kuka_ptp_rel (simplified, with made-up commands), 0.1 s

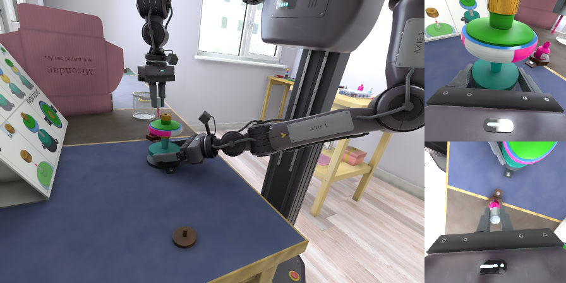R joints 96 60 -123 111 -61 -3 -142, 399 -266 979, -3 7 -100, 98 19 -1, 18. L joints 12 17 -68 77 10 3 -158, 442 -126 877, 60 -74 -31, -78 -63 0, 90. Torso joints 887. Base. Camera 720 385 1173, -61 -68 -40, -77 62 12

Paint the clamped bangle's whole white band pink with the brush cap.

R: PTP_REL {A1 -0.42, A2 0.40, A3 -0.61, A4 -0.34, A5 0.26, A6 -1.25, A7 -0.81}
R: GRIP(12.3)
L: GRIP(83.9)
